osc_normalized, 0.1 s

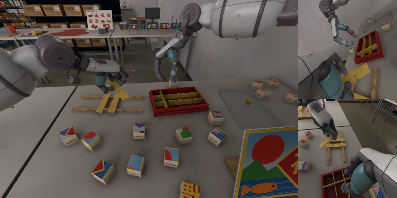R 728 -277 141, -46 7 -89, 69 65 -30, 27, tips 21 34 153, 30 82 154, 6 81 154. L 755 -44 117, 21 -16 -96, -31 92 -22, 14, tips 24 -34 134, 26 -80 136, 9 -56 79. Base. Camera 267 -28 430, 73 -25 -63, -33 -94 0

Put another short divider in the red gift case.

[-0.014, -0.011, 0.033, -0.039, 0.095, -0.142, 0.55, 0.000, 0.000, 0.000, 0.000, 0.000, 0.000, 0.000, 0.000, 0.000, -0.071, -0.127, 0.031, -0.048, -0.027, 0.128, 1.00, 0.000, 0.000, 0.000, 0.000, 0.000, 0.000, 0.000, 0.000, 0.000, 0.000, 0.000, 0.000]
